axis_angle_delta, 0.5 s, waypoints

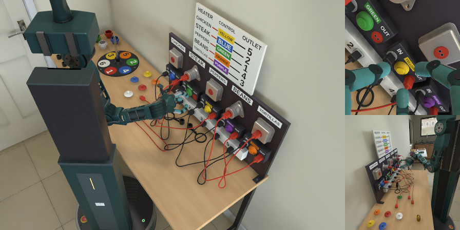R 198 -424 278, 58 -73 -37, -62 -69 38, 39, tips 0 -28 152, 24 14 152, -25 14 152. Base. Camera -856 -376 1308, 68 0 -73, 2 -100 1

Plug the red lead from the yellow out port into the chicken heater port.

position: 9.6 12.4 2.1; rotation: 0.68 -0.17 0.72 11.6; gripper: 3.9; thumb: 0.0 0.0 0.0; index: 0.0 0.0 0.0; middle: 0.0 0.0 0.0
base: 0.0 0.0 0.0
